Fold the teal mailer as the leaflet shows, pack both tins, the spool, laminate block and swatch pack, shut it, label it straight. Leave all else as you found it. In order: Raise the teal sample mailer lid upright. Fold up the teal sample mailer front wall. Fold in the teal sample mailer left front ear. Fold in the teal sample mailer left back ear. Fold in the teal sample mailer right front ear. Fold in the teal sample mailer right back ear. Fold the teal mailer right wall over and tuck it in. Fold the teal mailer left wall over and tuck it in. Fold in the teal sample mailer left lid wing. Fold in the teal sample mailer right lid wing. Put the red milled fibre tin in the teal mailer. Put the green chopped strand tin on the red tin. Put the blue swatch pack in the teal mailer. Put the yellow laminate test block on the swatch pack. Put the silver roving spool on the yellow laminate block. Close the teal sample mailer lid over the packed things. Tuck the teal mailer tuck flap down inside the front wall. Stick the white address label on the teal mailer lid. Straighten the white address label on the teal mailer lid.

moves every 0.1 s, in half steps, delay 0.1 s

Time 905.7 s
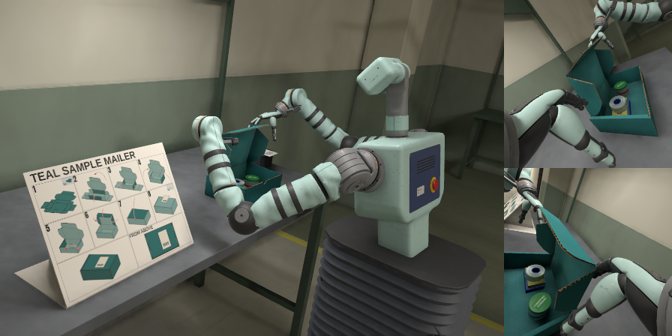C519 R526617696489593465401486496081t512489603i518589604m503589606e615618702 L489625623522595522511520403081t513511603i518411604m503410606e514636547

R505480478506526487500 L523496517502498501500e506510518
R502478476508526488500 L520496514e504506514
R498482477506522492500 L513496509500500500500e501504514
R495484478504518493500 L509496508e500502513
R495486478504516493500 L506498508
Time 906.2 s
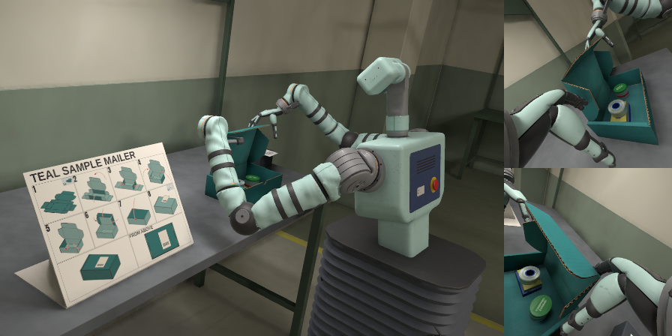C519 R526613690491596472402496517081t512489603i518589604m503589606e614613702 L493625627522595523512521403081t513511603i518411604m503410606e515638550

R495486478505518494500 L506496508
R495486478505518494500e481486489 L508496506
R494486476504518493500 L507496504
R494488474504518493500 L506496505i500499500
R487488466506522492500i501501500 L506496505
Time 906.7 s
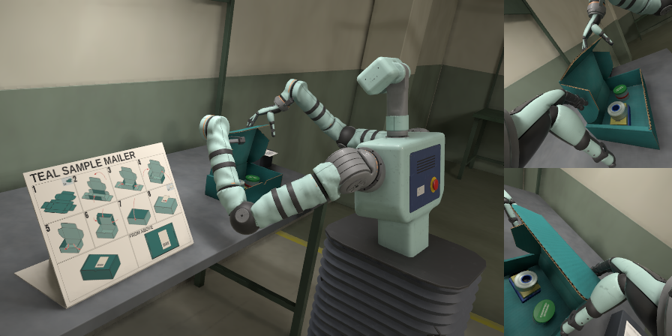C519 R523610684493597478406502534081t512489603i518589604m503589606e609607700 L494625629522595523512521403081t513511603i518412604m503410606e515638551

R481488458509528492500 L506496505
R479488453509528492500t501500500i501501500 L505496504
R481490458508526494500 L506498502
R497498469507516501500 L510502498i500498499
R517506480509504511500i500499500 L514506493
